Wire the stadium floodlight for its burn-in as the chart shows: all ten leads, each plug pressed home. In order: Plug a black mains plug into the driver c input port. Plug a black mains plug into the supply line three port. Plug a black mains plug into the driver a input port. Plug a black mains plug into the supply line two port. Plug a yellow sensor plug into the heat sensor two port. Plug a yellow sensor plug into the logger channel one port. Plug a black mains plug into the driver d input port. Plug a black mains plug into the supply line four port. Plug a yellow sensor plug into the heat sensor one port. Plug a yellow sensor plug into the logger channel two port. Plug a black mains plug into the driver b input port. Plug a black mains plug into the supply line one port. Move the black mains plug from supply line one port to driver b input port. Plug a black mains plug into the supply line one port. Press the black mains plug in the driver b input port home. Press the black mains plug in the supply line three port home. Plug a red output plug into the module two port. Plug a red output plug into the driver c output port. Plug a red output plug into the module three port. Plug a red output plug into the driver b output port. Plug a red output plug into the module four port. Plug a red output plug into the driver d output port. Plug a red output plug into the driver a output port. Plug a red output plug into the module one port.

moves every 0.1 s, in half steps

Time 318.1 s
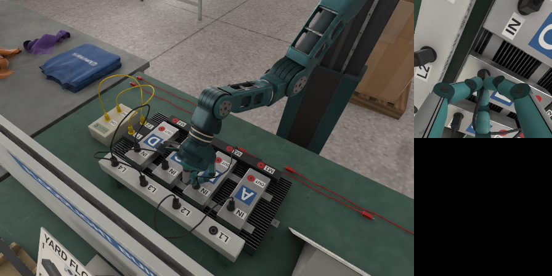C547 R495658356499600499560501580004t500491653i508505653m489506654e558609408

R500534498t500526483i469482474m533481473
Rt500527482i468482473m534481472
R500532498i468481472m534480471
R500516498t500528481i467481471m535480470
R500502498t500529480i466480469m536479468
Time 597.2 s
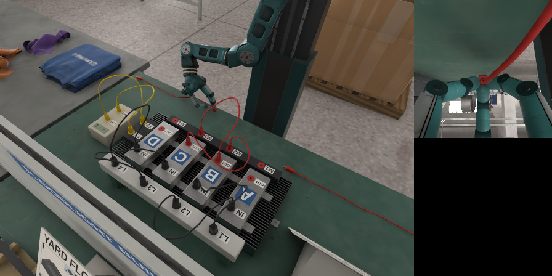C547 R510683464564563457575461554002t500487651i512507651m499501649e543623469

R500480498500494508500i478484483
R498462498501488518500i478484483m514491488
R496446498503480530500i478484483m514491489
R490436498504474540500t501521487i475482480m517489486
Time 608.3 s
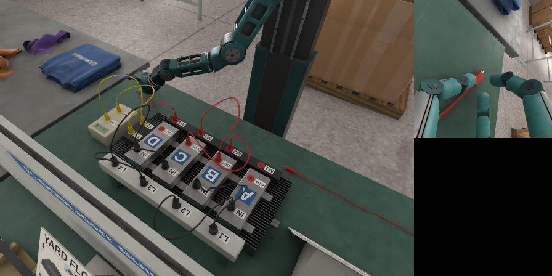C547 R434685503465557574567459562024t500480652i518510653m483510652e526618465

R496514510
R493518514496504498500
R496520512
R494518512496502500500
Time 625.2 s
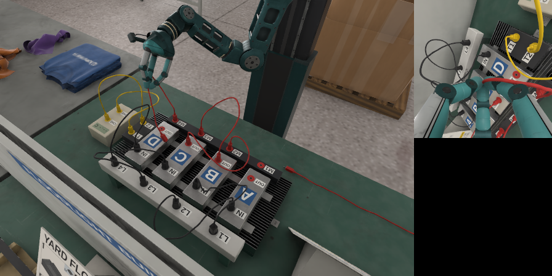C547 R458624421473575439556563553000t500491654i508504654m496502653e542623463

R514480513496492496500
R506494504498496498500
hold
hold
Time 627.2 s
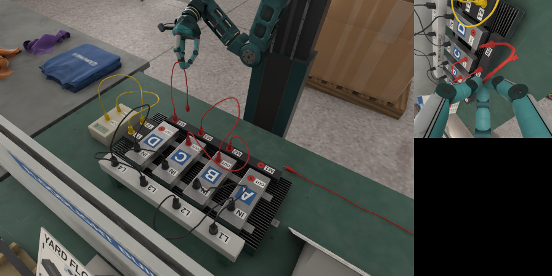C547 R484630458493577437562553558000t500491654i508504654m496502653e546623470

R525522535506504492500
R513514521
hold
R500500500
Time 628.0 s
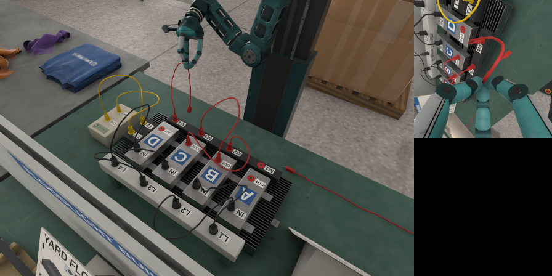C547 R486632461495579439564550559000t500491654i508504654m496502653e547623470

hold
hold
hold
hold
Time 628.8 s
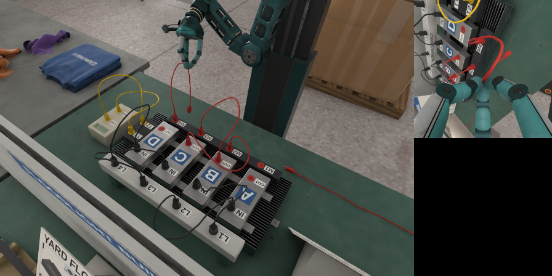C547 R486632461495579439564550559000t500491654i508504654m496502653e547623470

hold
hold
hold
R518506497504506502500
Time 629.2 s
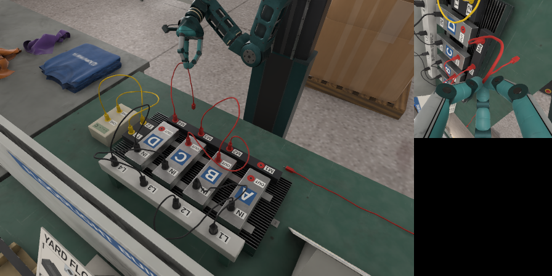C547 R486632461495579439564550559000t500491654i508504654m496502653e547623470

R534512495506512504500
R546514492506514504500
R548516492506514504500
R548516492508514504500
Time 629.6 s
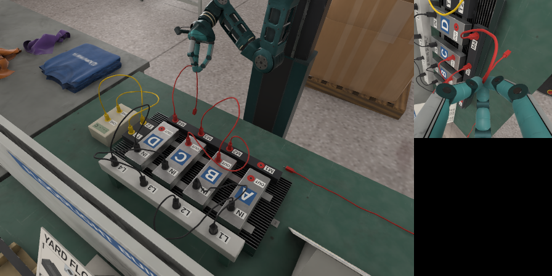C547 R496635460486581444568550554000t500491654i508504654m496502653e558624462

R544516492508512502500
R543520488510508498500
R541524484514504495500
R539528482518498491500
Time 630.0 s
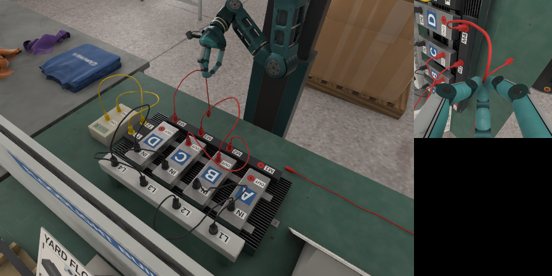C547 R504640458484586452571544555000t500491654i508504654m496502653e567623452

R535530481520494489500
R524530489520492489500
R508528500522492493500
R488528512524490495500
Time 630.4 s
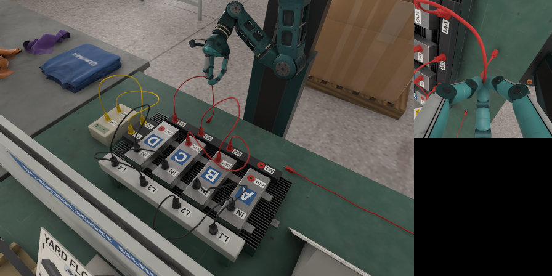C547 R508646457492593465570530564000t500491654i508504654m496502653e573622449

R473528519524488497500
R465528525524488497500
R463530527522488497500
R461532522520488497500
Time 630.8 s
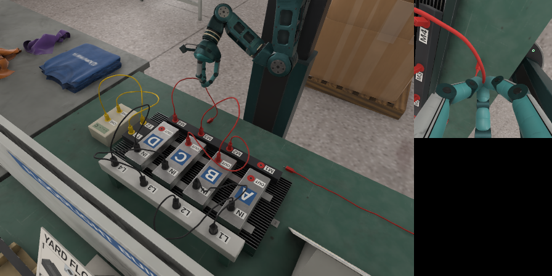C547 R501653462497598481565517574000t500491654i508504654m496502653e569623456

R461532520516486497500
R461534518512486494500
R463534519510486494500
R463534517510486494500
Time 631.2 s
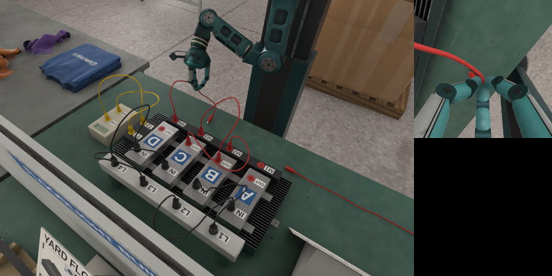C547 R493660466502599490557507582000t500491654i507504654m496502653e561624461

R463532515510486492500
R467530515508488494500
R471526513506490494500
R484516507
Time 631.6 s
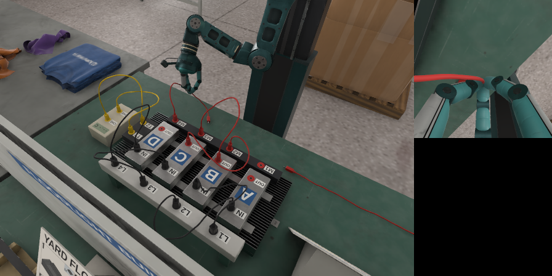C547 R487666469508600496550500586000t500492654i507504654m496502653e552624464

R494506502502498500500
hold
hold
R496508502504492498500
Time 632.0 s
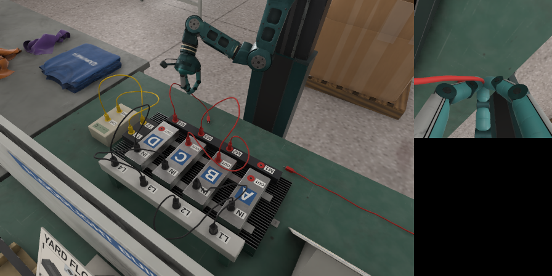C547 R487666469507600496550499587000t500492654i507504654m496502653e552624464

R490518504508484496500
R486522505512478496500
R488524504512478494500
R488524504510478494500
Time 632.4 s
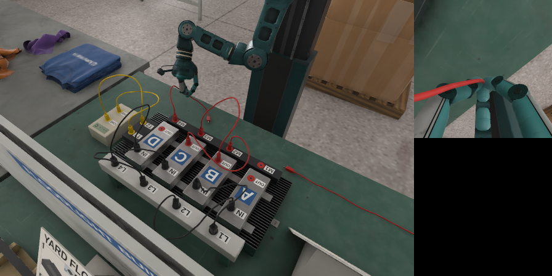C547 R484671470511599506536490593000t500492654i507504654m496502653e548624465

R488524504510480494500
R490524504508482494500
R490522504506486494500
R490524504502490492500
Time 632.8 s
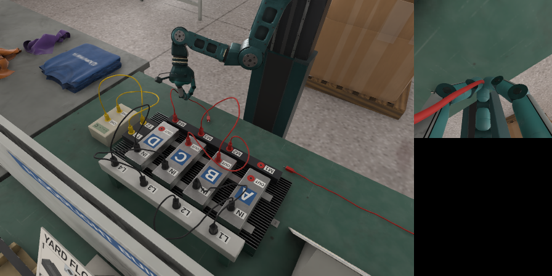C547 R482676471514598513524484596000t500492654i507504654m496502653e543623466

R490524502500492492500
R492522500498494492500
R494520500498494492500
R494520502498496492500
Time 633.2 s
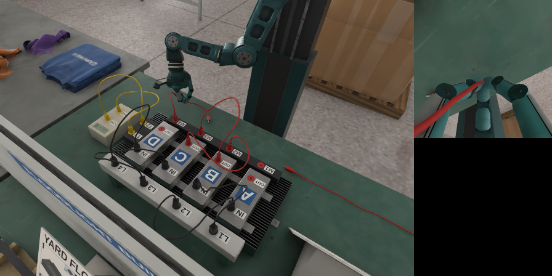C547 R481681471520597513518484597000t500492654i507504654m496502653e538622466

R492520502498496492500
R494520502498496492500
R494520500498496492500
R496518500500496492500
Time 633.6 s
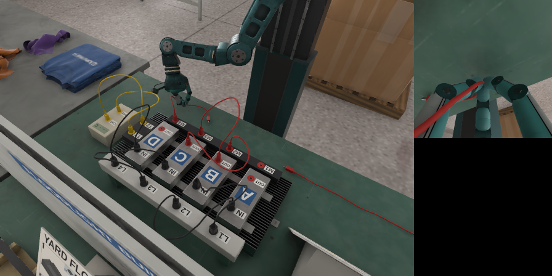C547 R479685472525596512515483597000t500492654i507504654m496502653e532620468

R496514500500496494500
R498508500
hold
hold
hold
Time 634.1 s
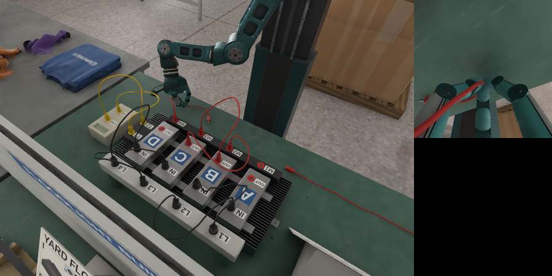C547 R479687472527595513513483598000t500492654i507504654m496502653e530619468

R494502506
R486502511
R481502513
R483504513
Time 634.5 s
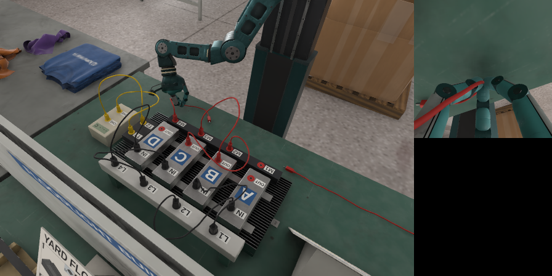C547 R476687474527595513513483598000t500492654i507504654m496502653e527618469

R485504513
R487502514
R492500508
hold
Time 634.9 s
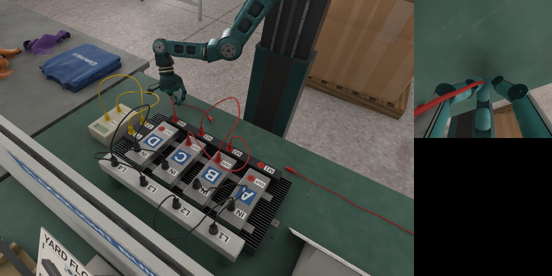C547 R474688476527595513513483598000t500492654i507504654m496502653e524617470

hold
R500500500t500512494
Rt500505496i492495494m505497495
Rt500492498i505503497m491505498
Rt500483499i514508499m482510500
Rt500482500i516509499m480511501
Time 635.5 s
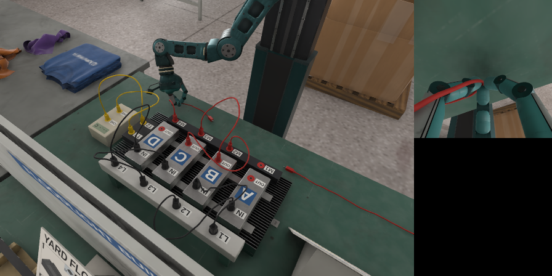C547 R474688476527595513513483598010t500485652i511506652m490506651e524617470

Rm486508501
Rt500496500i506503500m494503500
hold
R500498500
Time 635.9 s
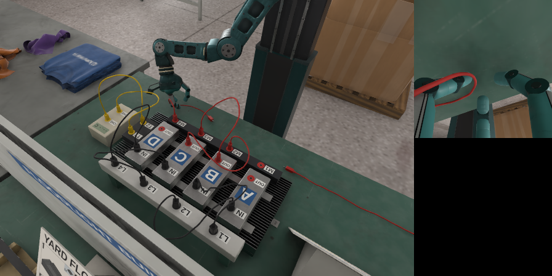C547 R474688476527595513513483598036t500473653i523513652m477513652e524617470

R502488502
R506474506
R512464508
R516458511
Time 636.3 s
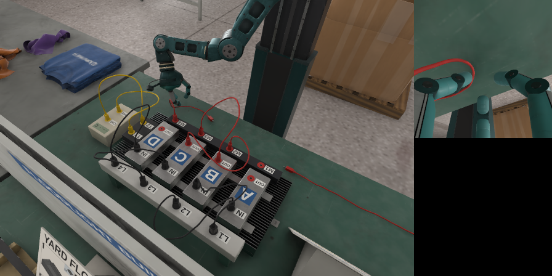C547 R475683477527595513513483598036t500473653i523513652m477513652e526618470

R518456513
R518456513
R516462511
R508476508
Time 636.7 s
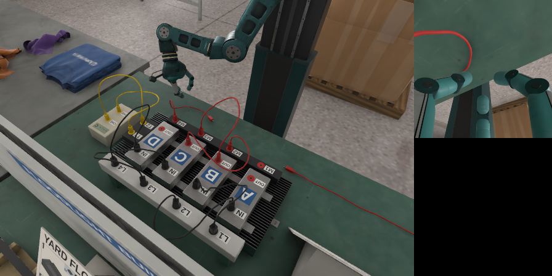C547 R479674479526596513513483598036t500473653i523513652m477513652e529619470

hold
R500500500
hold
hold
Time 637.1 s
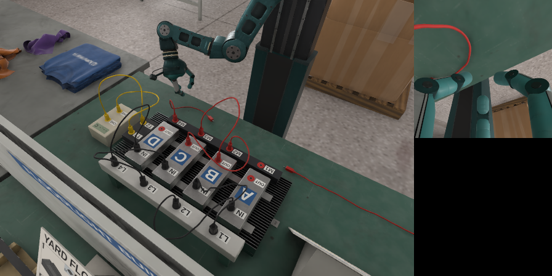C547 R479673480527595513513483598036t500473653i523513652m477513652e529619471

R506482500500516502500t500503500i498499500m502499500
R514462501498534504500t500505500i496498500m503498500
R530452499496550502500t500505500
R546454498492560496500t500504500i496498500m504498500
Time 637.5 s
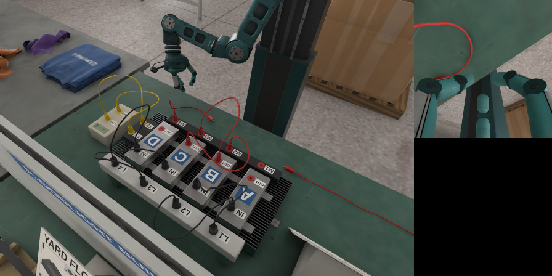C547 R482667480527596506533485593030t500478653i520512652m479512652e533620471

R561466488489564486500t500502499i498499499m502499499
R569480477483564477500t500505498i494496498m506496498
R569496465479560471500t500501500i499500500m500500501
R566508459477558469500t500503499i497498499m503498499
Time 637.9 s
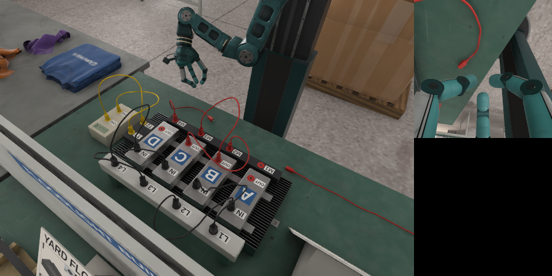C547 R496662475538591481569486571020t500482651i516509651m484509651e543623469

R554520454477558467500t500498501i502501501m499501501
R542530456477556465500
R526546459477556467500
R511558466481556469500
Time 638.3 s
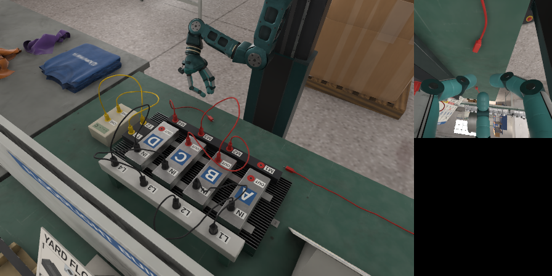C547 R505668465544575450588476541023t500480652i517510652m483510652e551624466

R505568476487548471500
R501568484493538478500
R503560486499526486500
R507546486500516492500
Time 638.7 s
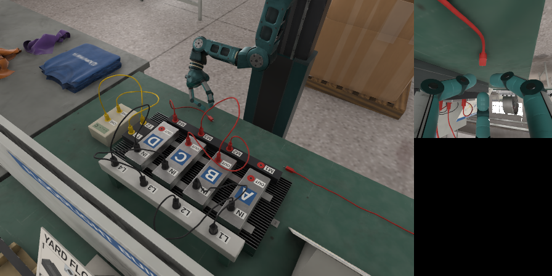C547 R505681460539563433591463517023t500480652i518510652m483510652e553624465

R506526492
R502510496
hold
hold
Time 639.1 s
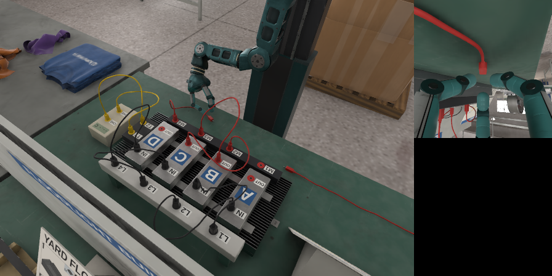C547 R506684459537563432591461514023t500480652i518510652m483510652e554624465

R504516494
R507530486502498500500
R509536482
R507530486
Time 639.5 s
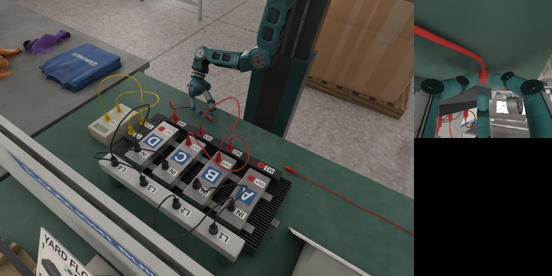C547 R507689457538564433591461515023t500480652i518510652m483510652e554624464

R506518492
Rt500500501i499499500m501499500
Rt500502501i498499501m503498500
hold
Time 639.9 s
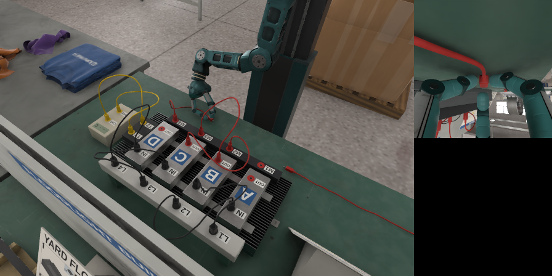C547 R507690456537564433591462515020t500482651i516509652m484509652e554624464

R506510496t500503501i497499501m504498500
Rt500503501i497498501m504498500
Rt500501501i501501501
Rt500498500m504498500
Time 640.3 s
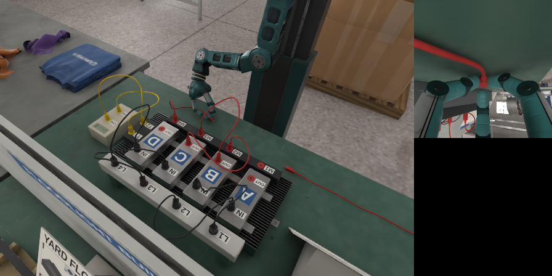C547 R507690456537564433591462514013t500486652i514508652m488507652e554624464

Rm504498500
Rm504498500
Rt500498501m504498500
Rm504498500
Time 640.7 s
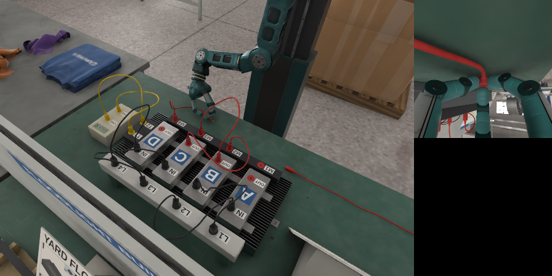C547 R507690456538564433591462515011t500485651i514508652m492505652e554624464

Rm504497500
Rt500500501i499499499m502499498
Rt500503499i495497498m505497496
Rt500506497i490494495m509495493
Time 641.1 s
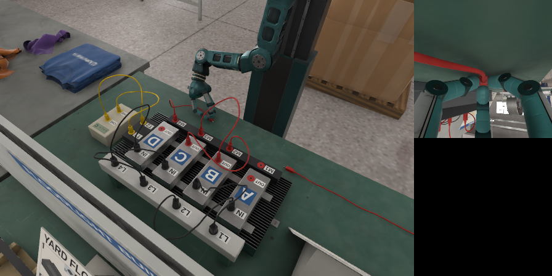C547 R507690456538564433591462515008t500486651i514508651m494503651e554624464

Rt500506497m508495495
R504506496
R502500500
R500492502
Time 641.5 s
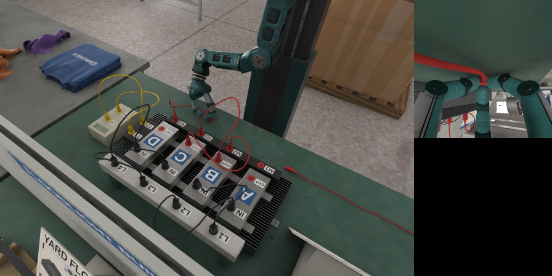C547 R507690456538564433591461515007t500486651i513508651m495503651e554624464

R496480508
R491470516t500505498i493495497m504498498
R489468520t500504498i495496497m499500500
R491470518i495495497
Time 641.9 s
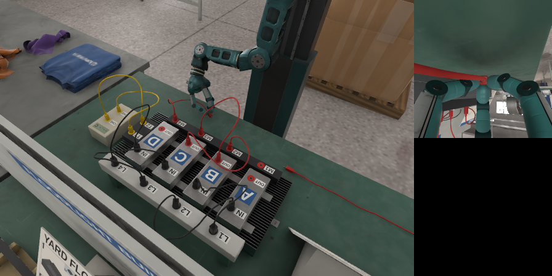C547 R506685459538564433591461514006t500486651i513508651m496502650e554624465

R496482510i495495497
R498494502i495495497
Ri495495497
Ri495494497
Rt500507497i493493495m502498499
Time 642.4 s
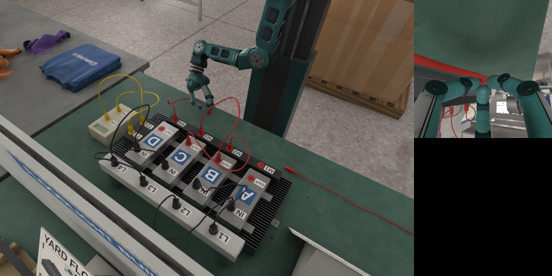C547 R505683460538564433591461515006t500486651i513507651m496502650e553624465

Rt501513493i485488490m510494494
Rt501519489i478484483m518489487
Ri478484483
Rt501519489i478483483m515491489
